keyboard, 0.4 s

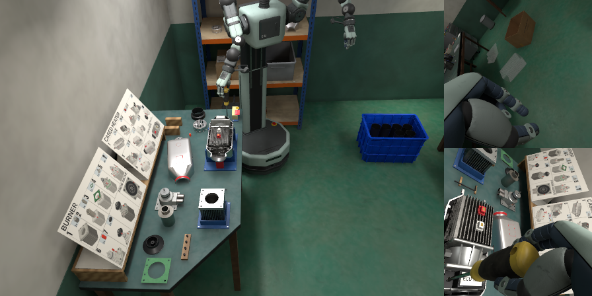R -54 952 1432, -3 100 3, -62 1 -79, 22, tips 12 20 104, 20 58 106, 5 52 104, -8 36 47. L 660 909 1780, 1 100 1, -8 -1 100, 5, tips 13 -26 104, 13 -52 106, 5 -36 63, -9 -34 56. Base. Camera 2060, -5 68 73, 100 7 0

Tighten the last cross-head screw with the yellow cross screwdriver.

R> d3 w3 e48 x15
